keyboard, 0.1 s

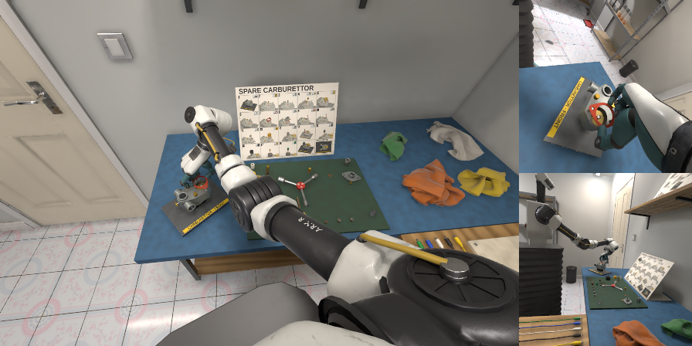R -201 588 459, -2 100 0, -79 -2 -62, 29, tips 15 17 107, 16 77 108, 6 45 64, -10 42 57, -22 41 52. Base. Head -26 49. Camera 694, 0 76 65, 100 -1 0

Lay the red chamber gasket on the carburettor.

> d1 f2 s1 x15
